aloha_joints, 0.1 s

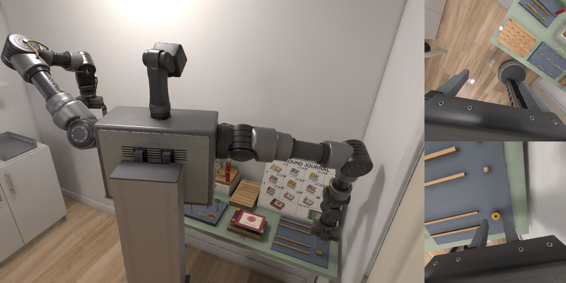R joints 38 87 -107 89 -21 -1 -69, 179 -656 854, 0 0 -100, -33 -94 0, 31. L joints -24 133 24 117 -65 31 142, 424 436 1292, 0 0 -100, 0 -100 0, 110. Torso joints 917. Base. Camera -719 -216 1797, 89 6 -45, 8 -100 3
[-0.412, 2.319, 0.420, 2.038, -1.134, 0.541, 2.476, 1.00, 0.662, 1.516, -1.865, 1.554, -0.364, -0.026, -1.205, 0.28, 0.917, 0.000, 0.000, 0.000]

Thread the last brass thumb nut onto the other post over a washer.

[-0.412, 2.319, 0.420, 2.039, -1.134, 0.541, 2.476, 1.00, 0.631, 1.465, -1.878, 1.495, -0.321, -0.014, -1.194, 0.28, 0.917, 0.000, 0.000, 0.000]
